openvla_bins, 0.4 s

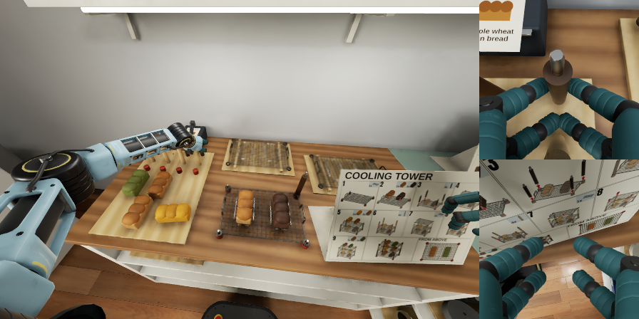R 509 137 361, 6 59 80, 95 21 -23, 27, tips 19 -22 131, 19 21 131, -19 21 131, -19 -21 131. L -195 -59 772, 6 11 99, 99 7 -7, 14, tips 19 14 130, 19 -16 131, -19 -5 127, -19 6 127. Base. Head 6 44. Camera 1432, 0 -72 -70

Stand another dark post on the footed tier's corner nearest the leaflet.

128 128 128 128 128 128 60 128 128 128 128 128 128 128 128 128 128 128 128 148 96 77 128 132 132 1 128 128 128 128 128 128 128 128 128 128 128 128 128 128 128 128 128
